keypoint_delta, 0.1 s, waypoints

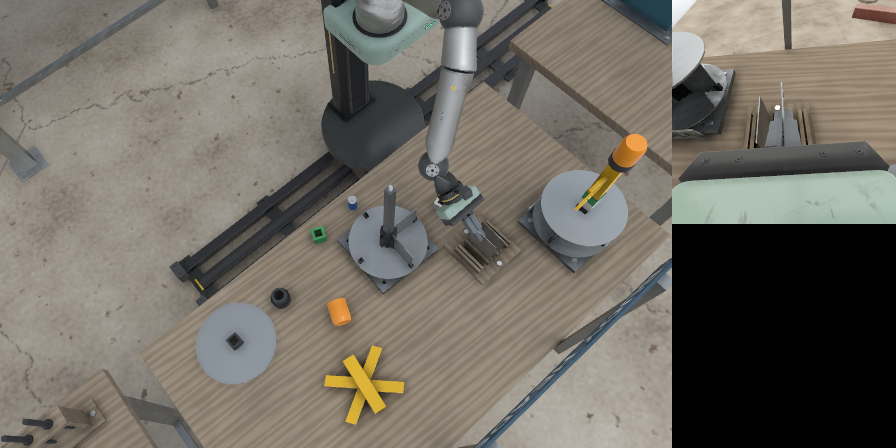R 282 1376 544, 54 56 -63, -76 0 -65, 1. Base. Camera 2178, -6 92 39, 100 7 0

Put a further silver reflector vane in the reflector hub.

R491477508496501496502501502 B500500500
